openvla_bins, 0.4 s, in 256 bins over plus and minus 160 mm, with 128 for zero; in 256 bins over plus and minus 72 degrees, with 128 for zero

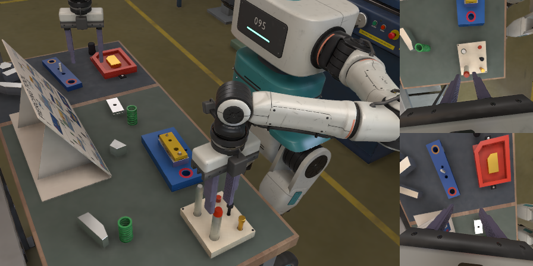R -375 -249 1290, -7 77 63, 98 -7 19, 78. L 41 148 827, -7 77 64, 84 -31 45, 37. Base. Camera 1634, 7 -77 -64

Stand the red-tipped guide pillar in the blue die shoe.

128 128 128 128 128 128 156 126 151 147 128 128 128 74 128 128 128
